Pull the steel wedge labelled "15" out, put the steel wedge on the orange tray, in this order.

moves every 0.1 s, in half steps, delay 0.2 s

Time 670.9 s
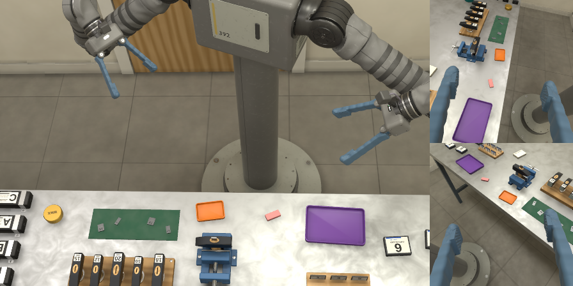C557 R414823508554560441431490428124e369859582 L547811449420560496497502600124e621840495

hold
L487510493
L470524485500500498497
L445542472500502496500
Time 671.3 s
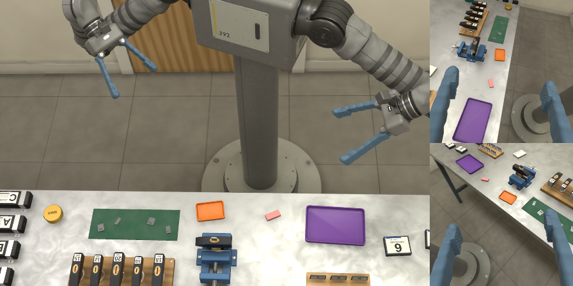C557 R414823508554560441431490428124e369859582 L547811449420560496497502600124e621840495

L423558460500502496486
L406570452502502496500
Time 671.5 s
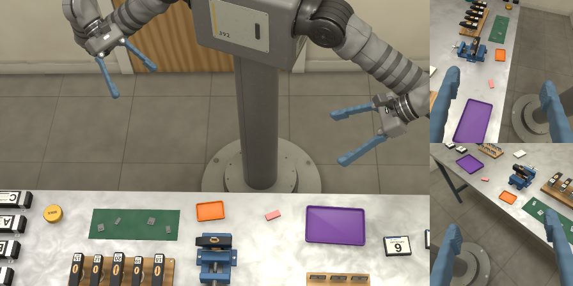C557 R414823508554560441431490428124e369859582 L545813448420560497497502600121e621840494

L398576447502502496486e465514460
L395576445501502494500e458514452
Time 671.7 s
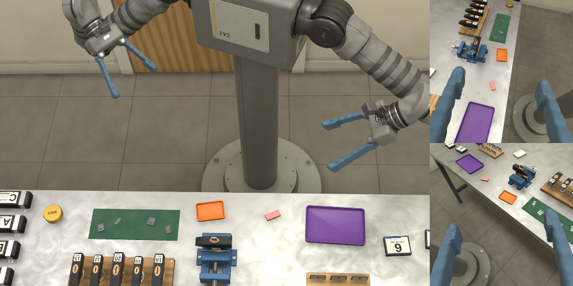C557 R414823508554560441431490428124e369859582 L539817445421561497498502600107e620841493

L395576443499502494486
L393576443499502494500
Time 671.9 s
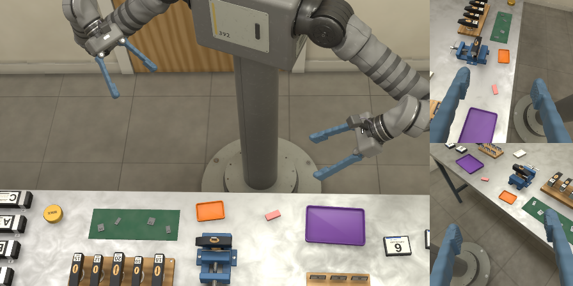C557 R414823508554560441431490428124e369859582 L531823441422562499499501600093e618841490

L393576441500502496486
L393576441500502496500e430526445
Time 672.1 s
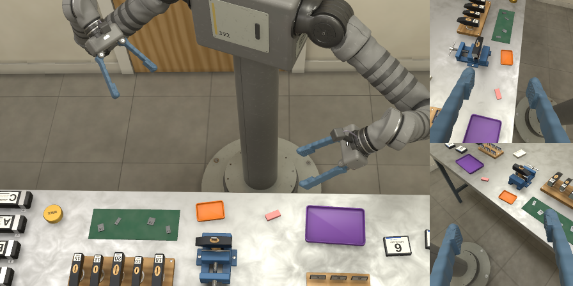C557 R414823508553560441431490428124e369859582 L522829437423564500500501600080e614842486

L393576441500502496486e422530446
L393576443500502496500e416532449
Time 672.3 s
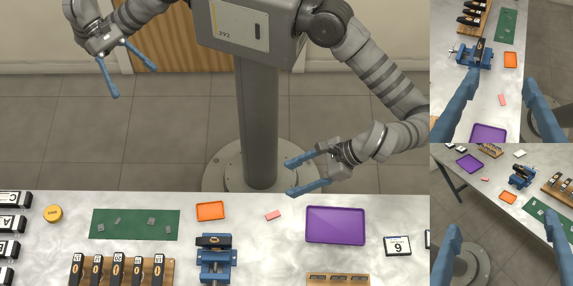C557 R414823508553560441431490428124e369859582 L514835432424565501501500600066e610843481

L393578443499502494491e412530451
L393578443
